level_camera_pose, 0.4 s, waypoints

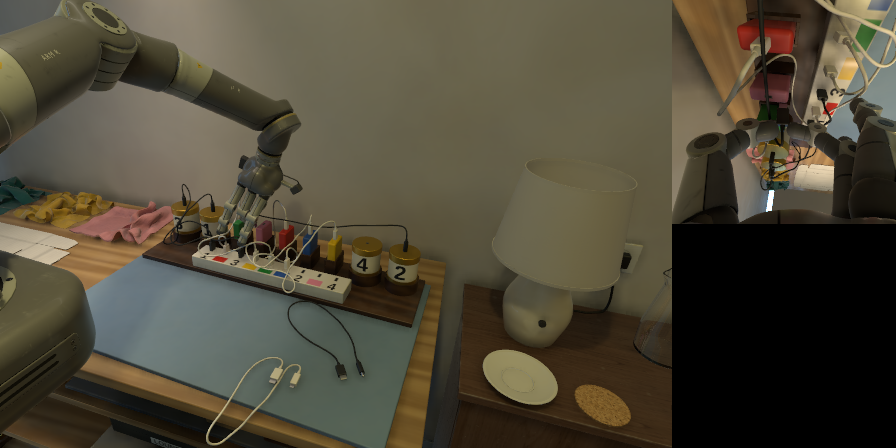R -204 474 983, -30 93 20, -34 9 -94, 9, tips 0 -19 159, 30 95 177, 0 14 161, -30 94 177. Base. Camera 627, 2 45 89, 100 -4 0
R449618496470593520466509406009t500500500i500500500m500500500r500500500 B500500500

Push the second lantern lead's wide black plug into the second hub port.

R450608488470594519466509406000t500506497m500492495
